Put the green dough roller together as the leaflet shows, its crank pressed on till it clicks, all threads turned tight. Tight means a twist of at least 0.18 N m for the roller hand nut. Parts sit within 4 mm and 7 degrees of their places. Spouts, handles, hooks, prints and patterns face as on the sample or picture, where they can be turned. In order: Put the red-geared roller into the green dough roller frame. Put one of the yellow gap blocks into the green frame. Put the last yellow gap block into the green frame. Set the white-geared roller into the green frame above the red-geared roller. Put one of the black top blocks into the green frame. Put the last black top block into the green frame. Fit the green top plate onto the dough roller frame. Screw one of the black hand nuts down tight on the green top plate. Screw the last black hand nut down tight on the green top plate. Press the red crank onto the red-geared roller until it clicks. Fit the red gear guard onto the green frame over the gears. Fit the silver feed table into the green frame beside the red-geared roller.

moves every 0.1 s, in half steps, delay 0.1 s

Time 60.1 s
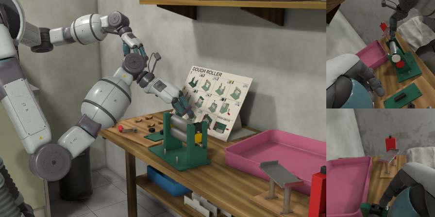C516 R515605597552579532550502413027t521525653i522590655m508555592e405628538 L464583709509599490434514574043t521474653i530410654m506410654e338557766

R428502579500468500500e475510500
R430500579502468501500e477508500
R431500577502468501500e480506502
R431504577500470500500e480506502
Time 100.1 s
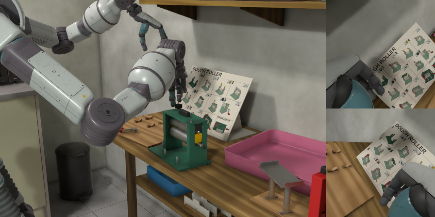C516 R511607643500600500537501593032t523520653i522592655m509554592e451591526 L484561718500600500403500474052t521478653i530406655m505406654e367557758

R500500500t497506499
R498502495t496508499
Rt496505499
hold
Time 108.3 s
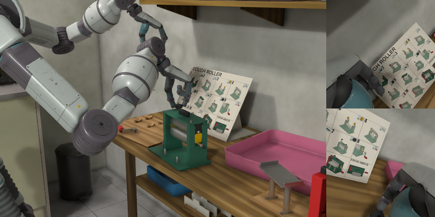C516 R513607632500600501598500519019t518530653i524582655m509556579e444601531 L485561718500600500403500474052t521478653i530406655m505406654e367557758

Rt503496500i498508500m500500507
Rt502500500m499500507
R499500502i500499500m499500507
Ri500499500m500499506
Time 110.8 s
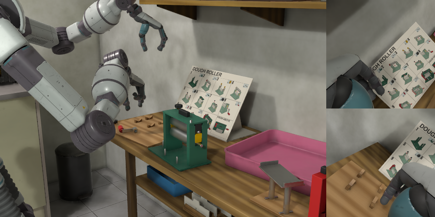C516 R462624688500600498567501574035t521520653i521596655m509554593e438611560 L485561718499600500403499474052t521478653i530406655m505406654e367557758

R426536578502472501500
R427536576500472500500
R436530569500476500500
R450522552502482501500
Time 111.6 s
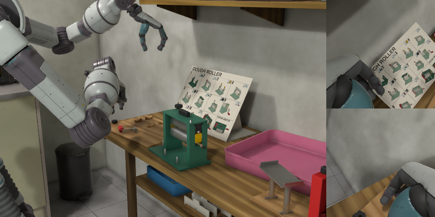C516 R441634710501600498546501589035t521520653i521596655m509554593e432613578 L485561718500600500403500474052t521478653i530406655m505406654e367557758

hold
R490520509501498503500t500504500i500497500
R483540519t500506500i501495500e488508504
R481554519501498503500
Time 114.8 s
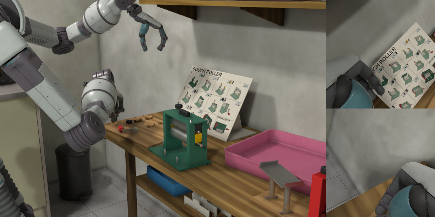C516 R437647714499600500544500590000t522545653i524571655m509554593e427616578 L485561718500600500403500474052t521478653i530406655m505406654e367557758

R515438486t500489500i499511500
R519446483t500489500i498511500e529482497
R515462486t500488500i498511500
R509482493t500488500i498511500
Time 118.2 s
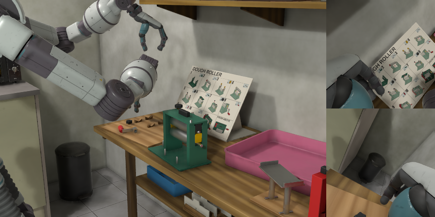C516 R460634714500600499449500586035t521520653i522596654m509555593e453590586 L485561718500600500403500474052t521478653i530406655m505406654e367557758

R475556491t500506500
R483552494t500505500i500496500
R491550497t500504500i501496501
R496542499t500504500
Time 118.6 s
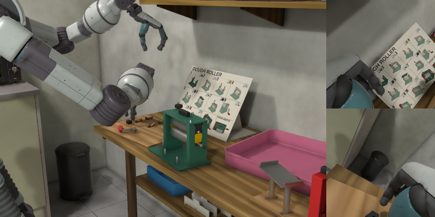C516 R455645713500600498449501586027t522526653i522592654m509555593e449595584 L485561718500600500403500474052t521478653i530406655m505406654e367557758

R500524500t500504500i501496500
R500508500t500504500i501494500
Rt500504500i500494500
Rt500504500i500495500
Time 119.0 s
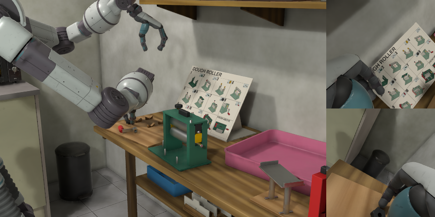C516 R455650713500600498449501586019t522530653i523586655m509555593e448597584 L485561718500600500403500474052t521478653i530406655m505406654e367557758

Rt500504500i500494500
Rt500504500i501494500
Rt500504500i501494500
Rt500505500i501494500
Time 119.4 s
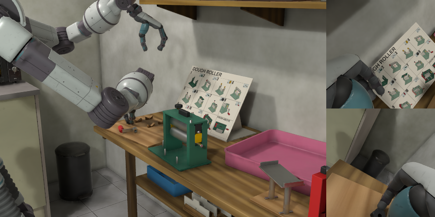C516 R455650713500600498449501586012t522535654i523580655m509555593e448597584 L485561718500600500403500474052t521478653i530406655m505406654e367557758

Rt500503499i500497499
Rt500507498i500493498m500500497
R500498500t501511496i502489496m500499496
R501478496t501512497i502488497
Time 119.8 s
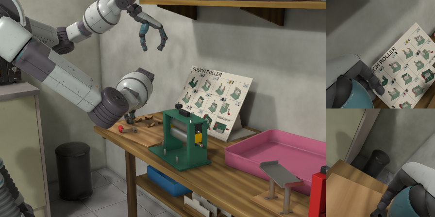C516 R455649713500600498449501586010t522536653i523578655m509554591e448597584 L485561718500600500403500474052t521478653i530406655m505405654e367557758

R507458487t501512497i502488497m500500496e518482485
R524446462499504502500m500500496
R538448435499508502500m500500496
R546454417499510502500m500500496
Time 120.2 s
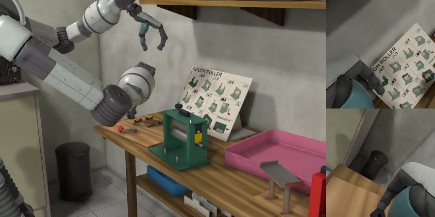C516 R458641708500600498451501587009t522536653i524578655m509554586e451594580 L484561718500600500403500474052t521478653i530406655m505405654e367557758

R550454412500512500500
R552452412500512500500m500500496
R549454413499510502500
R549456413497510501500m500500497
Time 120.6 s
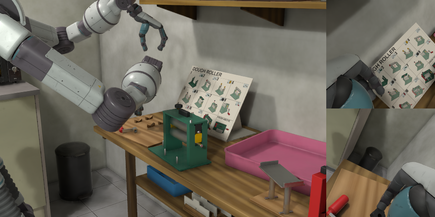C516 R468631689500600499458501591009t522536653i524578655m509554582e455592563 L485561718500600500403500474052t521478653i530406655m505406654e367557758

R551456414497510501500
R551454414499510502500m500501498
R550454412500512500500e513472422
R550456412500512500500e511470421
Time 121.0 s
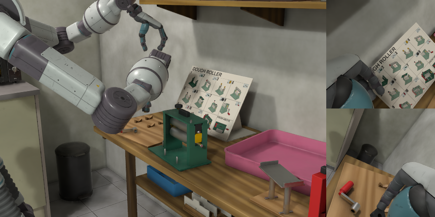C516 R479621671500600499465501594009t522536653i524578655m509555579e458588546 L485561718500600500403500474052t521478653i530406655m505406654e366557758

R549454413500510500500
R551454414499510502500
R551454414497512501500
R551456414497512501500
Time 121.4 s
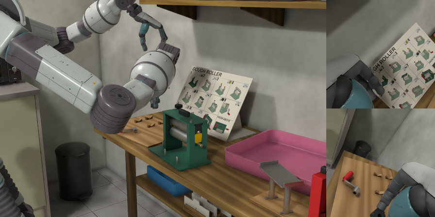C516 R489612653500600499473501596009t522536653i524578655m509555579e459582530 L485561718500600500403500474052t521478653i530406655m505406654e367557758

R551456414498510499500
R550456412500510500500
R550460412500512500500
R551468410500512500500
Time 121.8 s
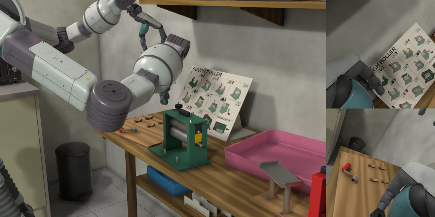C516 R499602634500600499481501598009t522536653i524578655m509555579e458576516 L485561718500600500403500474052t521478653i530406655m505406654e367557758

R553476410498510499500
R555484409498510499500e486468442
R555492409499512502500
R556498405500512500500
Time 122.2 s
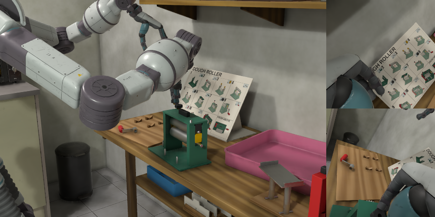C516 R510598615500600499488501599009t522536653i524578655m509555579e456570503 L485561718500600500403500474052t521478653i530406655m505406654e367557758

R553506404498510499500
R555506405498510499500
R553506410500510500500t502512497m500501500
R543506426500510500500
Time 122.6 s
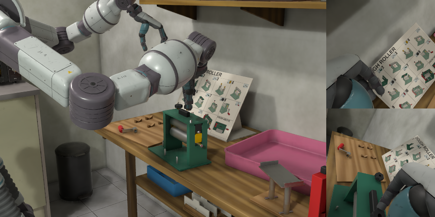C516 R522598595499600499496501600009t522536653i524578655m509555579e451566493 L485561718500600500403500474052t521478653i530406655m505406654e367557758

R531504447
R516502474498504499500
R505500493
R499500502
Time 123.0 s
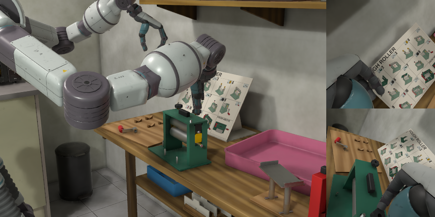C516 R527599586499600499501501600010t522536653i524578655m509556579e449564488 L485561718500600500403500474052t521478653i530406655m505406654e367557758

hold
R497502501
R488510504
R478520509
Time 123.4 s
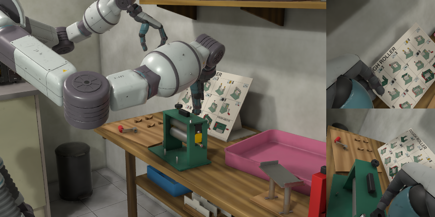C516 R526600586499600499501501600010t522536653i524578655m509556579e448564488 L485561718500600500403500474052t521478653i530406655m505405654e367557758

R476524509
R481520506e491500488
R490516503
R497514501
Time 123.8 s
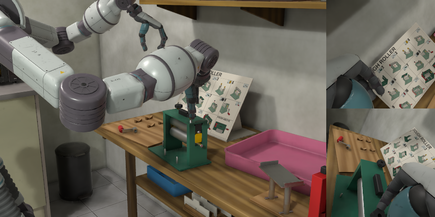C516 R522604588500600498501502600010t522536653i524578655m509556579e447565486 L485561718500600500403500474052t521478653i530406655m505406654e367557758

hold
R500504500
hold
hold
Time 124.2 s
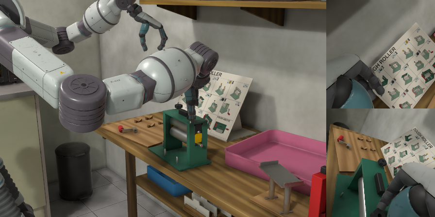C516 R522605588499600499501501600010t522536653i524578655m509556579e446565486 L485561718500600500403500474052t521478653i530406655m505406654e367557758

R500502500500508500500
R500504500500516500500
R498506499500526500500
R498506499500536500500
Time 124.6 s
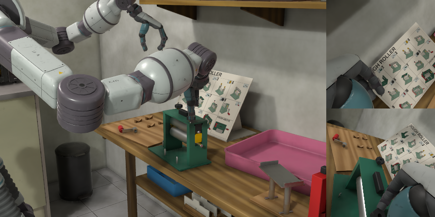C516 R522606588499600498511502599010t522536653i524578655m509556579e445565484 L485561718500600500403500474052t521478653i530406655m505406654e367557758

R498504499500558500500e471502469
R500502500501576498500e460534480
R499502502501588498500e451582506
R499502502501594498500t503511498e453612537
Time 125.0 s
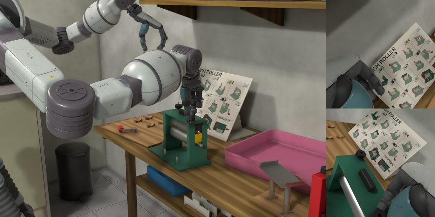C516 R522606588499600499551501586010t522536653i524577655m509556579e440567480 L484561718500600500403500474052t521478653i530406655m505406654e367557758

R500502500501580498500e467588539
R499502502499544497500
R499502502498514499500
R499502502
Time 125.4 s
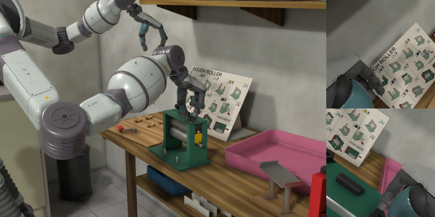C516 R522606588500600500583500555010t522536653i524577655m509556579e433583486 L485561718500600500403500474052t521478653i530406655m505406654e367557758

hold
Rt502507498i501494498
Rt500501500i500499500
R501502503t500499500i500501500
R503502503
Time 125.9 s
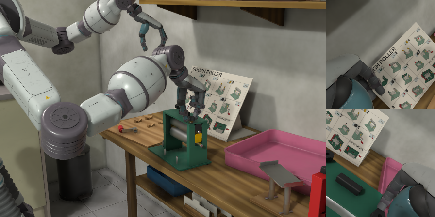C516 R522606588500600500583500555012t521535654i524578655m509556579e433583486 L485561718500600500403500474052t521478653i530406655m505406654e367557758

R505502504t500499500i500501500
R507500505i500501500
R507500515500498500500t501497500i500505500
R507500534500496500500t501494499i499509499m500498504
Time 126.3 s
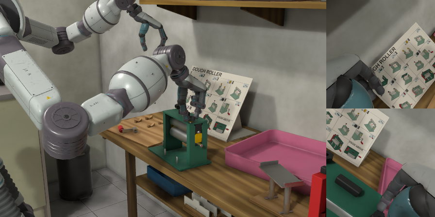C516 R523606588499600500583501556016t521531654i524579655m509556579e434584487 L484561718500600500403500474052t521478653i530406655m505406654e367557758

R511500548500494500500t501492499i498511500m500500507
R521500548500494500500t502494499i498510500m500500507
R532500535500492500500m500500508
R543500517501492498500t501502499m500500506
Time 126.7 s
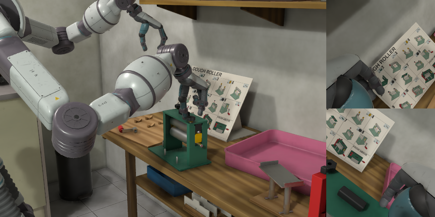C516 R527606598499600500580501560036t523517653i522592655m509555587e440586496 L484561718500600500403500474052t521478653i530406655m505405654e367557758

R544500494501494498500t499505499m500499506
R536500475500494500500t496506499m500500503
R523502459500492500500t494503500
R504502453500492500500t493500500
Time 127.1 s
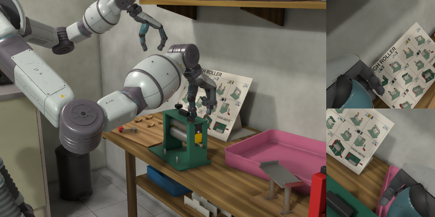C516 R534606595499600500577501563027t525526652i522593655m509555592e442584497 L485561718500600500403500474052t521478653i530406655m505406654e367557758

R484502456501492498500t494497501
R466500469500492500500
R456500487500492500500t498495501
R455500508500492500500t500496501
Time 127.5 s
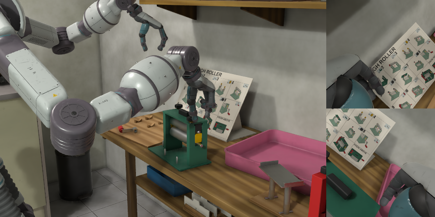C516 R530606588499600500574501567028t518525653i522593655m509555592e438582490 L485561718500600500403500474052t521478653i530406655m505406654e367557758

R462502525500492500500t502496501
R475502540499494502500t504497501
R495500545499494502500t505499500
R516500544500494500500t505502500
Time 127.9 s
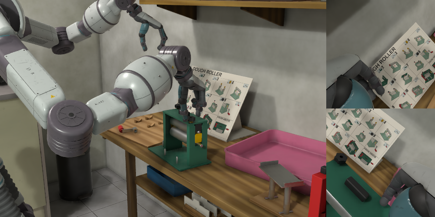C516 R523606594499600499571501571035t518518654i522593655m509555592e437583489 L484561718500600500403500474052t521478653i530406655m505406654e367557758

R531500532500492500500t504505500
R542500515500492500500t501507500
R544500494500494500500t498508499
R538502475500494500500t496506499
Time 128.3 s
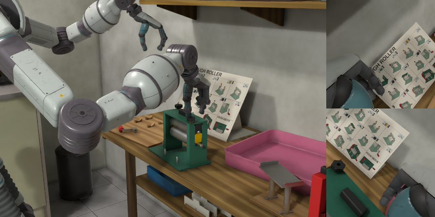C516 R530606599499600499566501575030t527523654i522593655m509555592e443584498 L484561718500600500403500474052t521478653i530406655m505406654e367557759

R525502460500492500500t494502499
R506500453500492500500t494500500
R485500457501492498500t495497500
R466502469501494498500t497495501
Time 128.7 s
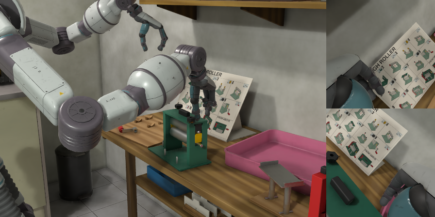C516 R532606592499600499563501578025t521528652i522593655m509555592e442582495 L485561718500600500403500474052t521478653i530406655m505406654e367557758

R456500487500494500500t499494501
R455502508499492502500t501494501
R464502525499492502500t503495500
R475502540499494502500t505497500
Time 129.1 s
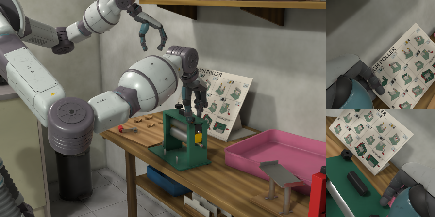C516 R523607592499600499558501581033t517520653i522593655m509555592e437581489 L485561718500600500403500474052t521478653i530406655m505406654e367557758

R495500545500494500500t505500500
R515498543500492500500t505503500
R531498532502492501500t503505500
R543500515500494500500t501506500
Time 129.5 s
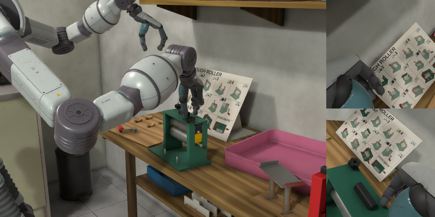C516 R523607599499600499554501584036t524517653i522593655m509555592e440583494 L484561718500600500403500474052t521478653i530406655m505406654e367557758

R540502501500496500500t497507500
R525500496
Rt494503499
hold
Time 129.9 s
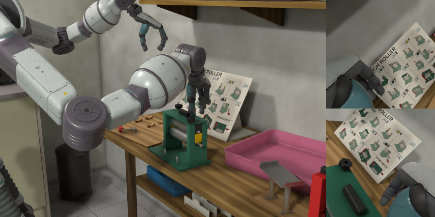C516 R529607600499600499552502585028t524525653i522593655m509555592e444583499 L485561718500600500403500474052t521478653i530406655m505406654e367557758

Rt496499500
hold
Rt498497500
R504502495t498496500
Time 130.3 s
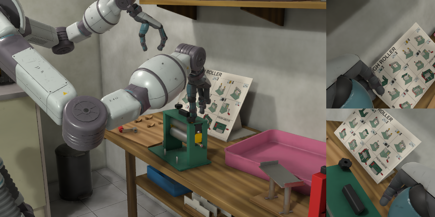C516 R529607600499600499552501585027t521526653i522593655m509555592e444583499 L484561718500600500403500474052t521478653i530406655m505406654e367557758

R505502491t499496500
R508500488t499495500
R508500488
R507500487t499494501
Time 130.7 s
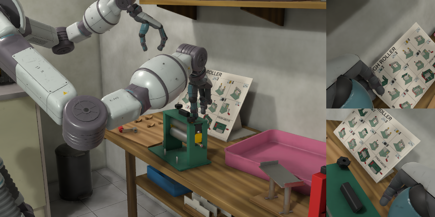C516 R531607599499600499552502585027t520526653i522593655m509555592e444582498 L485561718500600500403500474052t521478653i530406655m505406654e367557758

R505500487t500494501
R503500486t500494501
R503502486t500494501
R501500485t501494501
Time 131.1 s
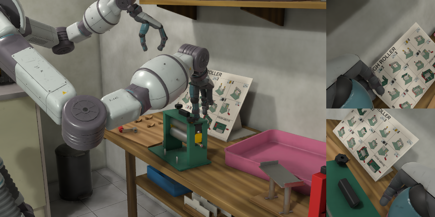C516 R532607597499600499552501585029t520524653i522593655m509555592e444582497 L485561718500600500403500474052t521478653i530406655m505406654e367557758

R499500485t501494500
R498500487t502494500
R496500488
R496500488
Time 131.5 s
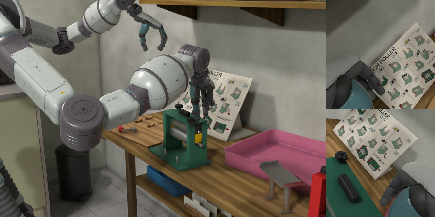C516 R532607594499600499552501585032t520521653i522593655m509555592e443581496 L485561718500600500403500474052t521478653i530406655m505406654e367557758

R493500489t503497500
R491502490
R491500490t502498500
R490500492t502499501
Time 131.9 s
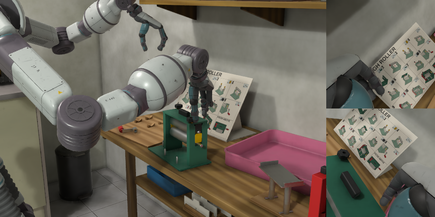C516 R530607592499600499552501585033t521520653i522593655m509555592e442581493 L485561718500600500403500474052t521478653i530406655m505405654e367557758

R490500492
R489500494t502500501
R489500496t502501500
R488500498
